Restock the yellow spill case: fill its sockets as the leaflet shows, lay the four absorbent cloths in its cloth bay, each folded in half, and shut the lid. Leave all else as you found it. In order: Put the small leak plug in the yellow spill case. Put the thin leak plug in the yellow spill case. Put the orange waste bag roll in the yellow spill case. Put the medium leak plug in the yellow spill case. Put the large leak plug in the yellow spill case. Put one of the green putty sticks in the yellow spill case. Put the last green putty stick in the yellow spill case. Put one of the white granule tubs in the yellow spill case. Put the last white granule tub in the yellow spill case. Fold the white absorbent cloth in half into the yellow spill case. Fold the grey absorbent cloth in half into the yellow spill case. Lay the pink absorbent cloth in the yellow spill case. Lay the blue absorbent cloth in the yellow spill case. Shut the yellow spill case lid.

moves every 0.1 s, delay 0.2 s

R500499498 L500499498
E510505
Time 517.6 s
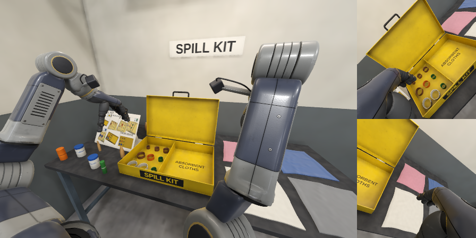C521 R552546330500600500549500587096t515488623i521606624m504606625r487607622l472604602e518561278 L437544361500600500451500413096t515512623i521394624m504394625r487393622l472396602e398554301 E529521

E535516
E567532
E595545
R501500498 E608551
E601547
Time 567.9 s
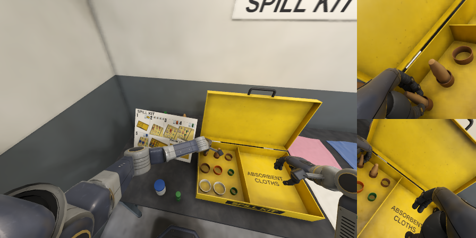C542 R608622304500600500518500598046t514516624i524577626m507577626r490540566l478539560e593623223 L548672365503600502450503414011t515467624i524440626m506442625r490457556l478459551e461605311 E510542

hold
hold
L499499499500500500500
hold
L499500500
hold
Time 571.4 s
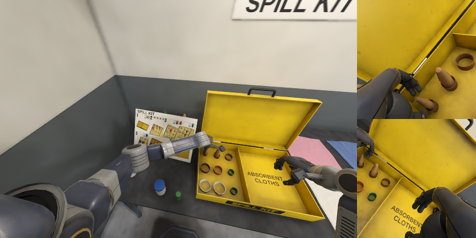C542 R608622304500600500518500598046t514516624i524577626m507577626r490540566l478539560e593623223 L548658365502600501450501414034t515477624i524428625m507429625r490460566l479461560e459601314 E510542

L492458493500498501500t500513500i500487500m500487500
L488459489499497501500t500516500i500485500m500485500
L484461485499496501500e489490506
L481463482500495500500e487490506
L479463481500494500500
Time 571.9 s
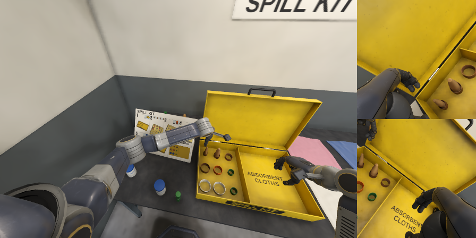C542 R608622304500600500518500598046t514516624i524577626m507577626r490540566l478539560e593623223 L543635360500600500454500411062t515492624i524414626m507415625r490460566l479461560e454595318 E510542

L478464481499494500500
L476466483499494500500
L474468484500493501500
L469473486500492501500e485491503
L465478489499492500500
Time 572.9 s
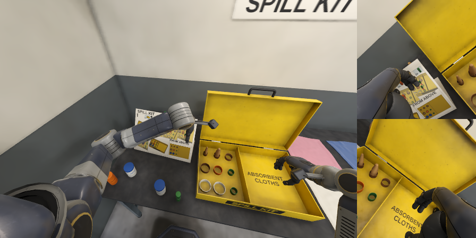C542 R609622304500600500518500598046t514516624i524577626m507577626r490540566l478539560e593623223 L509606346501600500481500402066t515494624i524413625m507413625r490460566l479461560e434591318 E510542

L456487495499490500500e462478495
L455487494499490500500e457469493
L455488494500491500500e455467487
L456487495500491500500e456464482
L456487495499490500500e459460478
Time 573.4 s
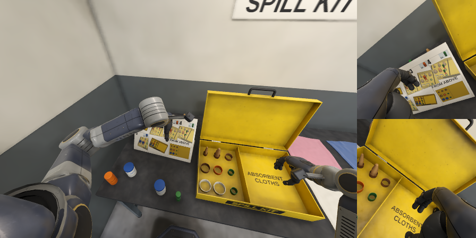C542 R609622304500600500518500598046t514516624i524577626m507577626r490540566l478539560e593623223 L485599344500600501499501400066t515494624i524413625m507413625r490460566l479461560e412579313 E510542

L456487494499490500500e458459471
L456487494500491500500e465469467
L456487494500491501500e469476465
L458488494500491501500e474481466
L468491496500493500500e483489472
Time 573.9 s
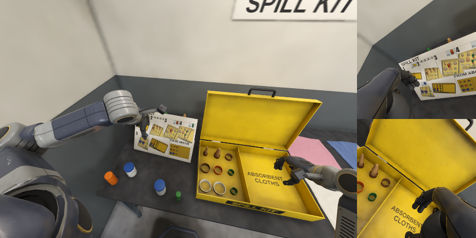C542 R609622305500600500518500598046t514516624i524577626m507577626r490540566l478539560e593623223 L460592341500600500518500402066t515494624i524413625m507413625r490460566l479461560e391561296 E510542

L479494497500495500500
L490496498
hold
hold
R500500499 L500500499
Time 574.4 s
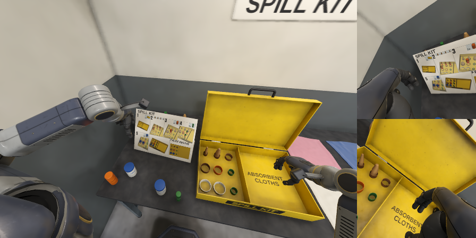C542 R609622305500600500518500598046t514516624i524577626m507577626r490540566l478539560e593623223 L450590340500600500526500403066t515494624i524413625m507413625r490460566l479461560e385558288 E510542

E501502
E510519
E526547
E543576
E551590
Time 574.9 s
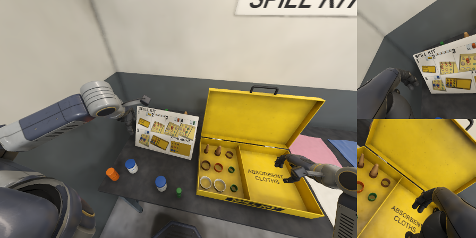C546 R612621301500600500522500598046t514516624i524577626m507577626r490540566l478539560e593621221 L454588343500600500522500402066t515494624i524413625m507413625r490460566l479461560e388557293 E512546

E547583
E531556
hold
hold
hold
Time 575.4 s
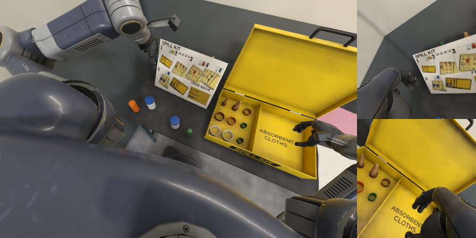C568 R623616284500600500541500591046t514516624i524577626m507577626r490540566l478539560e588616208 L478583357500600500501500400066t515494624i524413625m507413625r490460566l479461560e403552322 E524567

hold
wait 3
B503508500
B509521500
B515534500
B519542501
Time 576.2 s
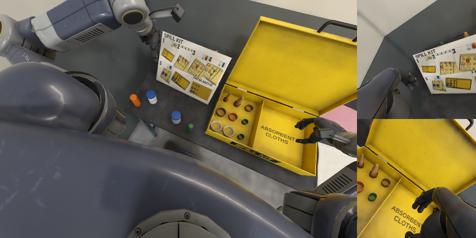C569 R623616283499600501542500591046t514516624i524577626m507577626r490540566l478539560e585616211 L479582358499600501500501400066t515494624i524413625m507413625r490460566l479461560e401551327 E525569

B519543501
B515535501
R503500496500500500500 B509522500
hold
hold
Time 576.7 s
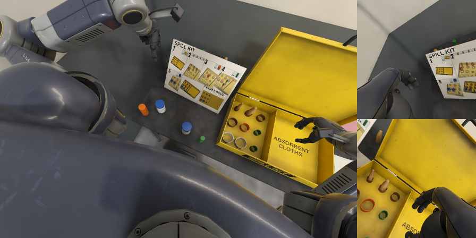C569 R625615282501600499542500591046t514517624i524577626m507577626r490540566l478539560e590616205 L480584357500600499500499400066t515494624i524413625m507413625r490460566l479461560e406551321 E525569

hold
hold
hold
hold
hold
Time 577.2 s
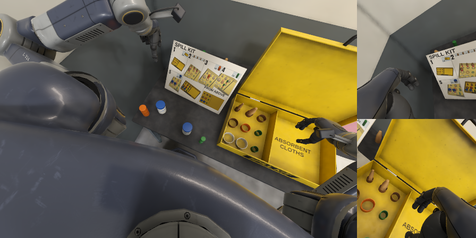C569 R624616283500600500542500591046t514516624i524577626m507577626r490540566l478539560e587616209 L479582358499600501500501400066t515494624i524413625m507413625r490460566l479461560e403551325 E525569

hold
L502498496500500500500
R501500497
R496500501500499500500t501493501i500506500m500507500
R485502507500497500500t501488501i500512500m500512500
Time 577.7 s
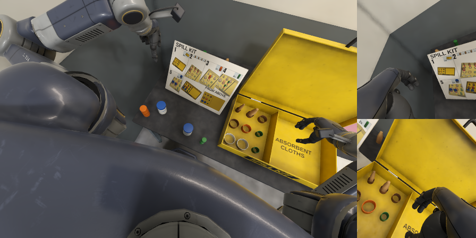C569 R624616283500600500542500591046t514516624i524577626m507577626r490540566l478539560e588616208 L480583358500600500500500400066t515494624i524413625m507413625r490460566l479461560e404551324 E525569

R474503511500495500500t501489500 L498500500
R465504514500494500500
R460506516500493500500
R459506518500492500500t500499500e491507508
R459506518500492500500e493505508
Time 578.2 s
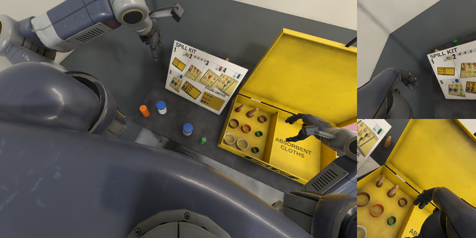C569 R614617287500600500536500593068t515505625i524589626m507589626r490540566l478539560e585618210 L480583358500600500500500400066t515494624i524413625m507413625r490460566l479461560e404551323 E525569

R459506517500492500500e492505509
R459506517500492500500e493505510
R459506518501492500500e495504511
R459506518501492500500
R459506517500492501500
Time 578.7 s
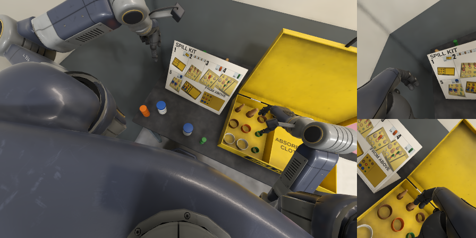C569 R591621298500600499521501598070t515504625i524589626m507589626r490540566l478539560e580621216 L480583358500600500500500400066t515494624i524413625m507413625r490460566l479461560e404551324 E525569

R459507517500492501500
R459507517500492500500
R459506517501492500500
R460506518501492500500e510496522
R460506517500492501500e511495525
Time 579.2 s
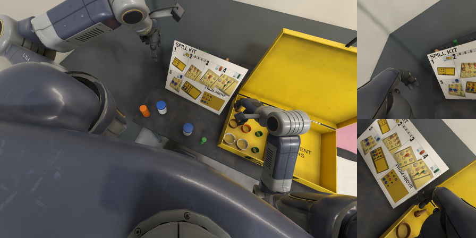C569 R566625309500600499504501600070t515504625i524589626m507589626r490540566l478539560e581622226 L480583358500600500500500400066t515494624i524413625m507413625r490460566l479461560e404551323 E525569

R459505515501493501500e507495527
R458504513501493500500
R457504510501492500500
R456504508501492501500
R456503506500492501500
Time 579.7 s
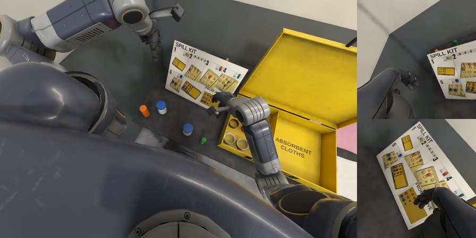C569 R543628318501600500490500599070t515504625i524589626m507589626r490540566l478539560e585619242 L480583358500600500500500400066t515494624i524413625m507413625r490460566l479461560e404551323 E525569

R456503505500492500500
R456503505501493500500e493491531
R455503504501493501500e491490531
R456502504500492501500
R456503505500492501500
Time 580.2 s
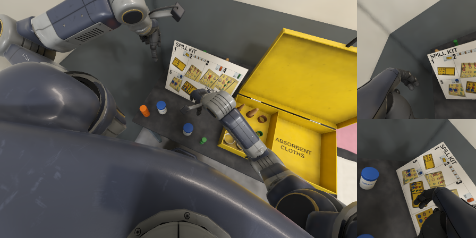C569 R518630322501600500475500597070t515504625i524589626m507589626r490540566l478539560e581615259 L480583358500600500500500400066t515494624i524413625m507413625r490460566l479461560e404551323 E525569

R456503505501492501500
R456503504501492500500
R456502504501493500500
R456502505500493501500e476486524
R456503505500492501500e475485522
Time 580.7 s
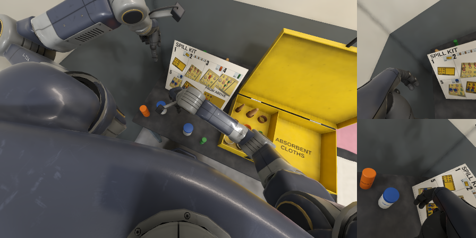C569 R493632326501600500461500592070t515504625i524589626m507589626r490540566l478539560e569609274 L480583358500600500500500400066t515494624i524413625m507413625r490460566l479461560e404551323 E525569

R456503505501492501500e473486519
R456503505501492501500e471486516
R457503505501493500500e469485514
R458505504501493500500e469486511
R462509503500493501500e471489506
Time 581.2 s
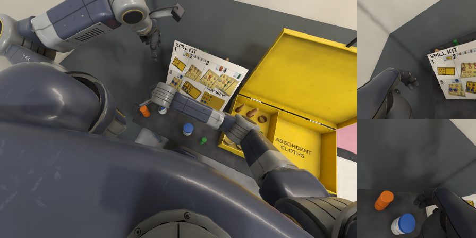C569 R468634329500600500448500585070t515504625i524589626m507589626r490540566l478539560e553600285 L480583358500600500500500400066t515494624i524413625m507413625r490460566l479461560e404551323 E525569

R468516503501495501500e475493502
R476521501501497501500
R487521499
R495515499
R500508499
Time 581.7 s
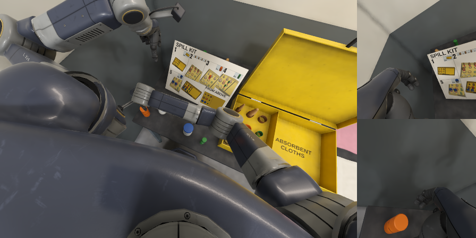C569 R449642331500600500440500580070t515504625i524589626m507589626r490540566l478539560e541597286 L480583358500600500500500400066t515494624i524413625m507413625r490460566l479461560e405551323 E525569

hold
hold
hold
hold
R501505499t500502500i500499500m500498500
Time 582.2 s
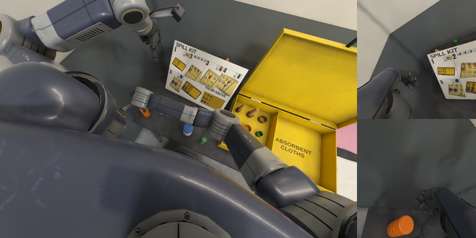C569 R449645331500600500440500580070t515504625i524589626m507589626r490540566l478539560e540598285 L480583358500600500500500400066t515494624i524413625m507413625r490460566l479461560e404551323 E525569

R501512499m499499500
R502518499t500508500i500497500m499496499r500500499l501500498
R502521500t500501500i500501500m500499500r500500501l501500500
R502522501t500507500i500497500m500496500r500500499l501500499
R502522500t500499500m500499500r500500501l500500501
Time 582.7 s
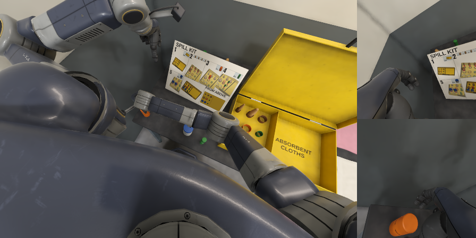C569 R449653331500600500440500580063t515509625i524587626m506586625r490540565l479539559e540600284 L480583358500600500500500400066t515494624i524413625m507413625r490460566l479461560e404551323 E525569

R502517499t500504500i500498500m500498500r500501500l500500499
R501510499t500498500i500499500m500501500r500500501l500500501
R501504499
hold
hold
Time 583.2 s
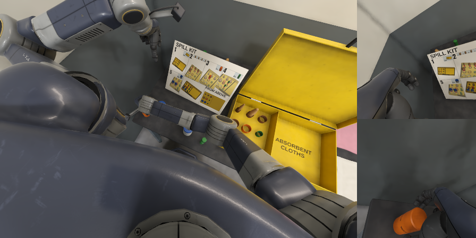C569 R450661332500600500440500580060t515510625i524585626m506585625r490540566l479539560e539602282 L480583358500600500500500400066t515494624i524413625m507413625r490460566l479461560e404551323 E525569

Rt500499500
hold
Rt500508500i500492500m500492500
Rt500511500i500489500m500488500
Rt500511500i500489500m500488500
Rt500510500i500495500
Rt500503500i500494500m500495500
Rt500499500i500498500m500499500
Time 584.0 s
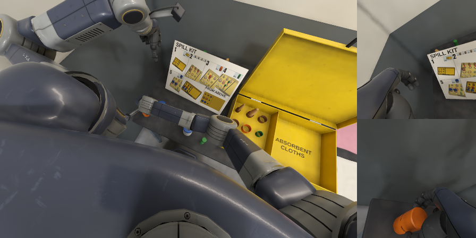C569 R450661332500600500440500580040t515519625i524575626m506574625r490540566l479539560e539602282 L480583358500600500500500400066t515494624i524413625m507413625r490460566l479461560e404551323 E525569

Rt500505499i500495499m500496499r500500499l500500499
Rt501513497i499494499m500494498r500500497l500500497
Rt501518496i499493498m500493497l501500497
Ri499493498r500500497
Rt501518496i499490498m500491497r500500497l501501497
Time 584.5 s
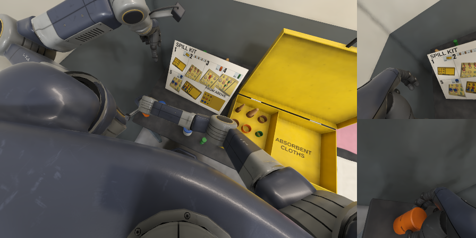C569 R450661332500600500440500580036t515521624i524572626m506571625r490540565l479539558e539602282 L480583358500600500500500400066t515494624i524413625m507413625r490460566l479461560e405551323 E525569

Rt501517496r500500497
Rr500500497
Rr500500497l500500498
hold
Rr500501497l500500498
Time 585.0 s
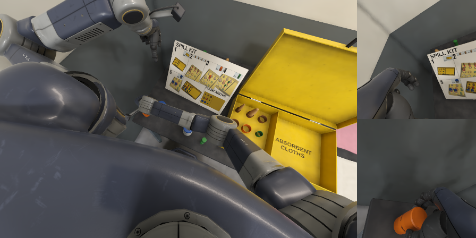C569 R450661332500600500440500580035t515521624i524572625m506571625r491540560l479540554e539602282 L480583358500600500500500400066t515494624i524413625m507413625r490460566l479461560e405551323 E525569

hold
R501493499
R501481499t502517496r499501499l500501499
R501468498e504491509
R501459497e504487511
R501454498m500491498r500501499l500501499e502487511
